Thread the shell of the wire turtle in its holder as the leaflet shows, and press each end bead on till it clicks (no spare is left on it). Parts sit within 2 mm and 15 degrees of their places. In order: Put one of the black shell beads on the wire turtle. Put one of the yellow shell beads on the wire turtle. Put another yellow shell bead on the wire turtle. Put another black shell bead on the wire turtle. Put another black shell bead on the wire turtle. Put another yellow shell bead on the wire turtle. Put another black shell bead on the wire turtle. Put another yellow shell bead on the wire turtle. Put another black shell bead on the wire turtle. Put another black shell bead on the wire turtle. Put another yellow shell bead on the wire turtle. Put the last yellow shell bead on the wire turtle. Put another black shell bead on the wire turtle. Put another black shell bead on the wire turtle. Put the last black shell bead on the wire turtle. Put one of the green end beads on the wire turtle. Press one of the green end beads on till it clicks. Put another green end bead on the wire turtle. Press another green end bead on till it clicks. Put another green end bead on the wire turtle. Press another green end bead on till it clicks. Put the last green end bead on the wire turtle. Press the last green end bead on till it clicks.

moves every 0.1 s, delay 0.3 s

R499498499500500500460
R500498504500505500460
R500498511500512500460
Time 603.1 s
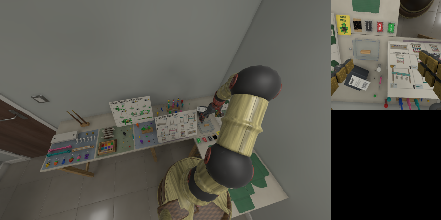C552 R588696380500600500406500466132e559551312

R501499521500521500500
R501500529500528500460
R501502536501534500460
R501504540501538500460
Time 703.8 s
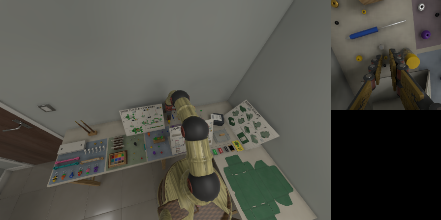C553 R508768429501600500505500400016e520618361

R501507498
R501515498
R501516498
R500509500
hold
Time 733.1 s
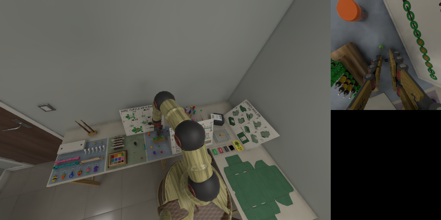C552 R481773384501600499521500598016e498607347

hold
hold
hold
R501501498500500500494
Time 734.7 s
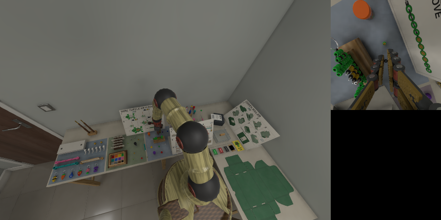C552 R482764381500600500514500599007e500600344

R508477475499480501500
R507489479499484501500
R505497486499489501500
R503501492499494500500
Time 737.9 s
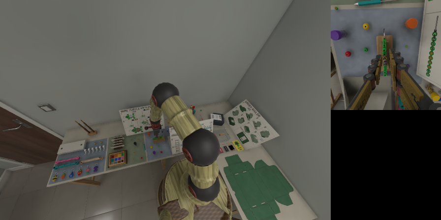C552 R475746366498600499475500597016e499581332

R437497491
R436500491
R437504492
R438509492500500501500
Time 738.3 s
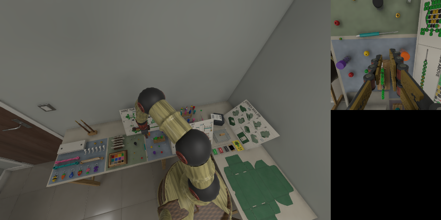C552 R452745363501600500476501597016e487582326

R439514492
R442519492
R450525493
R461531494
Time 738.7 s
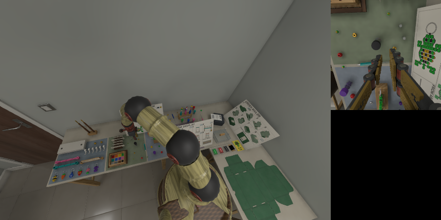C552 R426747360502600500476501597016e473590322

R474534496
R484532498
R494524499
R499515499
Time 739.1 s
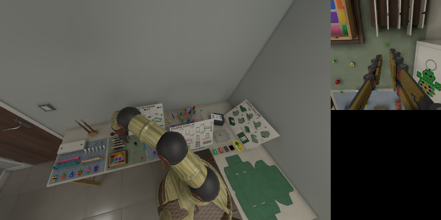C552 R407759358502600499476501597016e461605320

R501506500
hold
R502498500
hold
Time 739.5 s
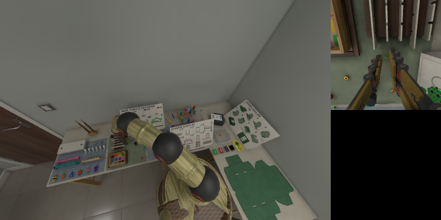C552 R404768357501600500476501597016e457615320

hold
R501504499
R501510499
R501511499
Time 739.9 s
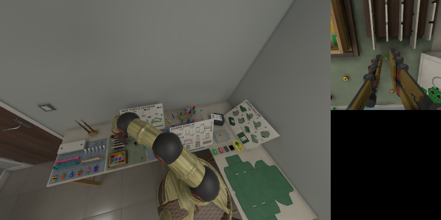C552 R404769358501600500476500597016e457616321

R501507500
R501503500
R502501499500500500491
hold
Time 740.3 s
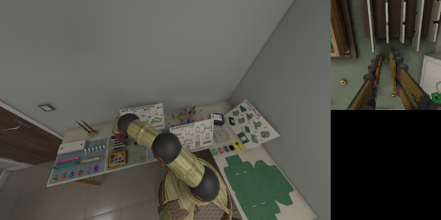C552 R404773358501600499476501597016e456619321

hold
hold
hold
R502500498500500500500
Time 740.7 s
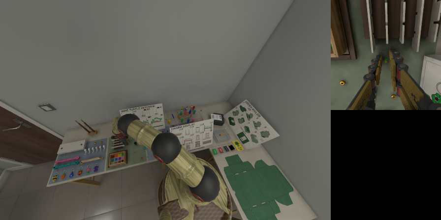C552 R403773358501600500476500597014e456620322

hold
R502500498500500500497
hold
hold
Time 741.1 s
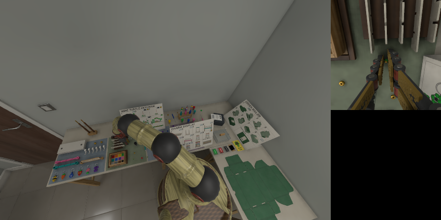C552 R403773358501600500477500597008e456620321

hold
hold
hold
R504487498
R506473499
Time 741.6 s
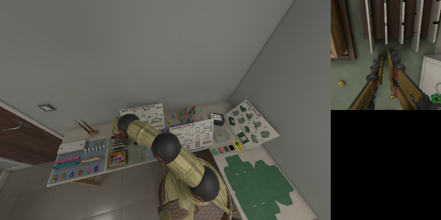C552 R403773358501600500477500597008e456620321

R513457502
R525451502
R540452504
R552457507
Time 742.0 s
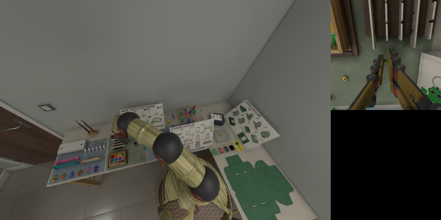C552 R405767358500600500477500597008e458615320

R563468508499499499500
R567477509
R570486508
R570491508500499499500
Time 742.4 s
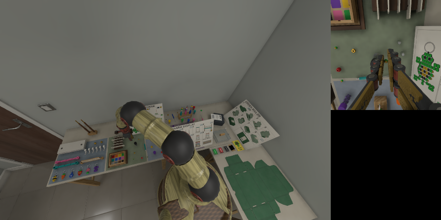C552 R421749360500600500476499597008e467596321

R571496508500499500500
R571500508500499501500
R567502508499499501500
R560504507499499502500
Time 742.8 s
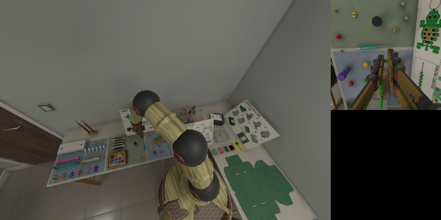C552 R448744363499600500475500597008e482584324

R552505506499500502500
R546505504500500502500
R534503504
R523502502500499500500
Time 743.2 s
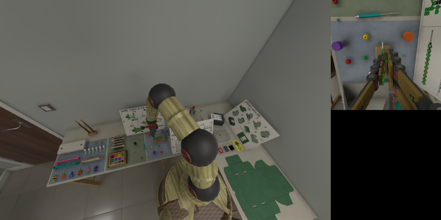C552 R473746367496600499474500597008e496581330

R511501501
hold
hold
hold
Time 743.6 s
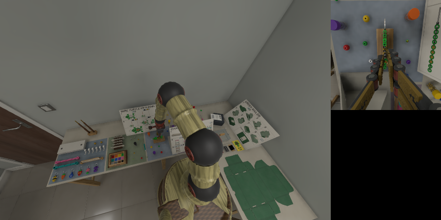C552 R485748368494600498473500596008e505581334

hold
R502504499
R502509499
R503513498
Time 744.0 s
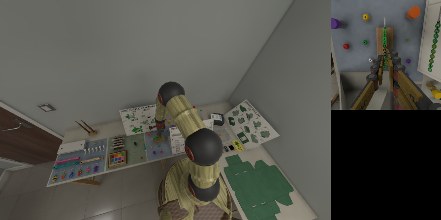C552 R485748368495600498473500596008e506581334

R502513498
R502512497
R502510498
R501505499
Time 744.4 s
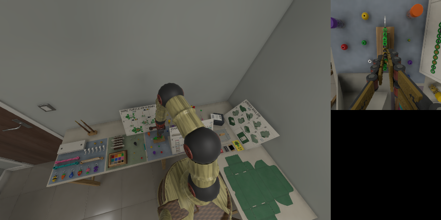C552 R486752368495600498473501596008e505584336

R501501500
hold
hold
hold
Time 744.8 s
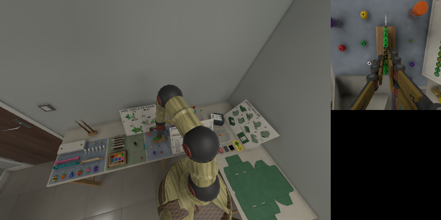C552 R486756367495600498473500596008e504588337

R502499499500500501507
hold
hold
R501499499
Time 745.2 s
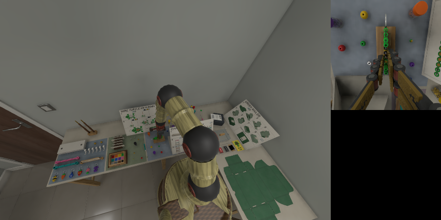C552 R486756368495600498473500596008e504588337

hold
hold
hold
R502497499499500502500
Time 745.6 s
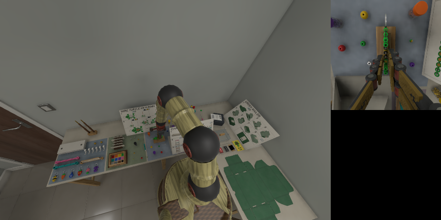C552 R486756368494600498473500596013e505588337

R502496499499500504500
R502496500
hold
hold
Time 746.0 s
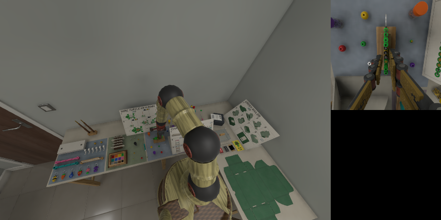C552 R486756367493600497473501596015e506588337

hold
R501499500500501501485
hold
R502498499
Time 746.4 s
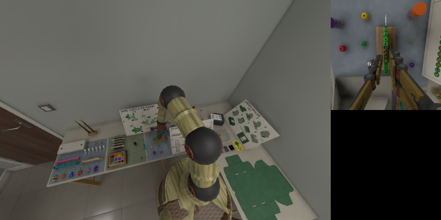C552 R486755368491600497473500596015e507588336

hold
hold
hold
hold
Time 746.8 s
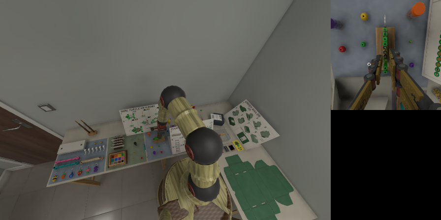C552 R486755368490599497474500597015e508588336

hold
hold
hold
hold
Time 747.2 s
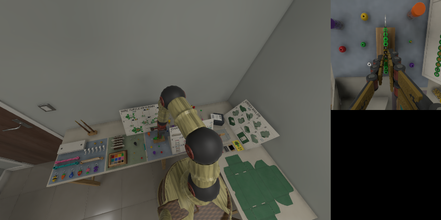C552 R486755368490599497474500597008e508588336

R502503498
R503507496
R503510495
R504513494
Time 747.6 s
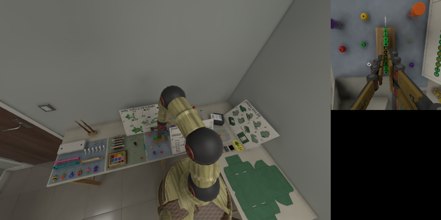C552 R486755368490599497474500597007e508588336

hold
hold
R503513495498499499500
hold
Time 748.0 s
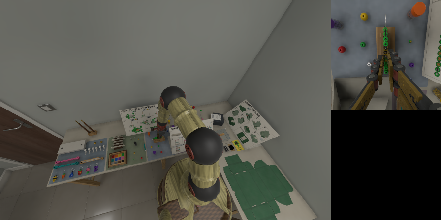C552 R486756369489599499474499597007e507589337

R503509496
R502503498
R501498499
R501495499
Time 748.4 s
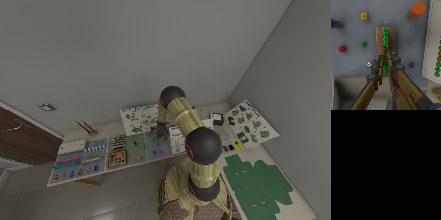C552 R486756369490599498474499596007e507589338

R501494499
hold
hold
hold
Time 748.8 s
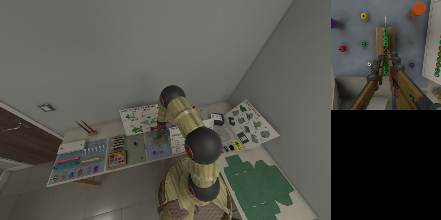C552 R486755367490599497474501596007e508588336

hold
hold
hold
hold
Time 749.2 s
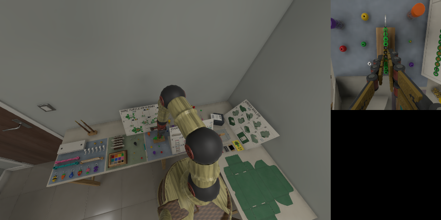C552 R486754368490599497474500596007e507587336

R502501499
R502503499500500500510
R502503499500500500508
hold
hold
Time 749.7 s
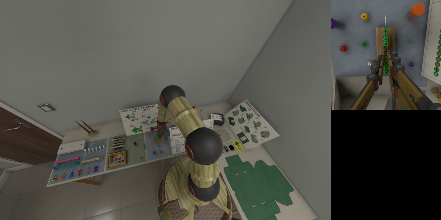C552 R486755368490599497473500596007e507587336

R501499499
hold
R501496499
R501485499
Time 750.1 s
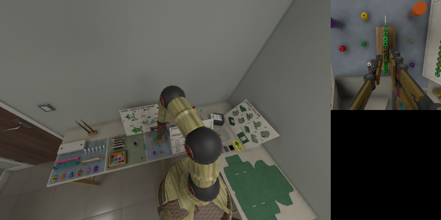C552 R486756368490599497474500596018e507588336

R499475502
R492479513501501498500
R486494524501502495500
R481515532501502494500
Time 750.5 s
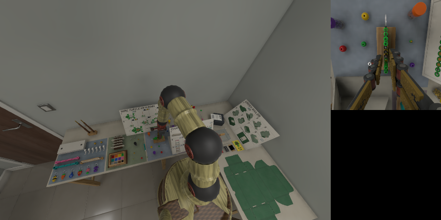C552 R486754367490599497473501596016e508587335

R480531532501502494500
R485538524501502496500
R491535516502501497500
R497526508
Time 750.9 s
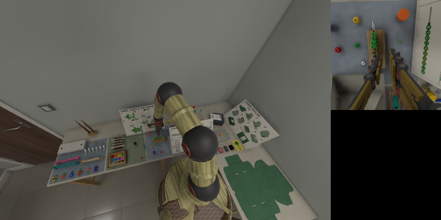C552 R480751377495600499475500597016e502586339

R499518503
R500508500
hold
R501499499
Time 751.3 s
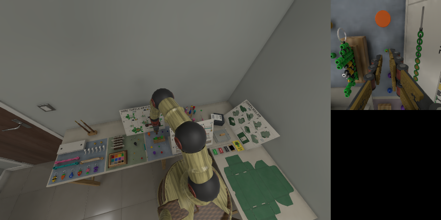C552 R477766383501600499477501597016e497601344

hold
hold
R501505500
R502512499
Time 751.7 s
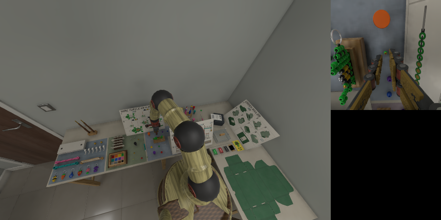C552 R476768384501600500477500597016e496603346

R502513498
R501508499
hold
R501501499500501500492
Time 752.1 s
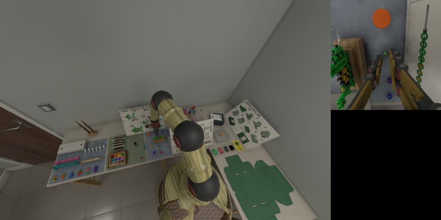C552 R476771384501600500477500597016e495605346

hold
hold
hold
hold
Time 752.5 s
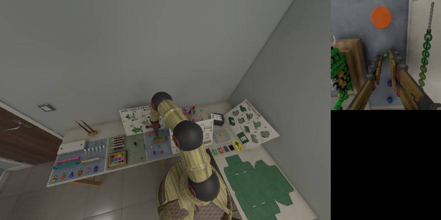C552 R476773384500600500477500597015e495607347

hold
hold
R502500498500499500497
hold
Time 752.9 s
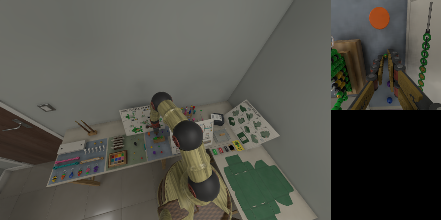C552 R476773384500600500478500598008e495607347

hold
hold
hold
hold
hold
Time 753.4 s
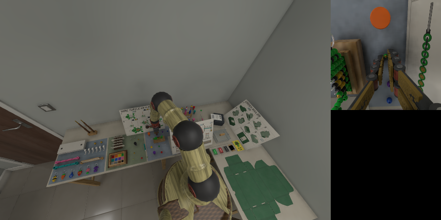C552 R476773384500600500477500597008e495607347

R502490496
R503479493500501500500
R504465490500502500500
R506458485e506467484
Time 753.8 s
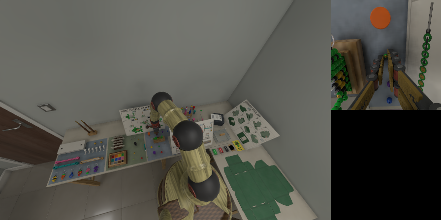C552 R476773384500600500477500597008e495607347

R507456481500502500500e508465480
R508459477499502500500
R509467475499503500500
R509476475499503499500
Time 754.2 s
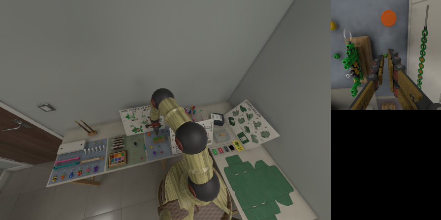C552 R477762380500600500479500598008e497596342

R508489479
R506498485499501500500
R504502492499501500500
hold
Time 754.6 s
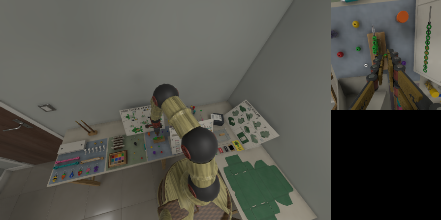C552 R480749371500600500483500598008e500584334

hold
hold
R502503498
R502507498
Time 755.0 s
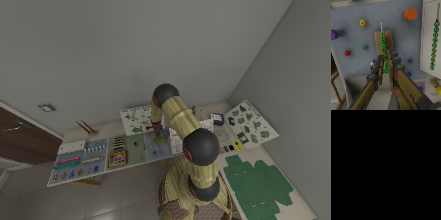C552 R481749367501600500484500599008e500583333

R501509497
R500507498
R501508498
R501508499
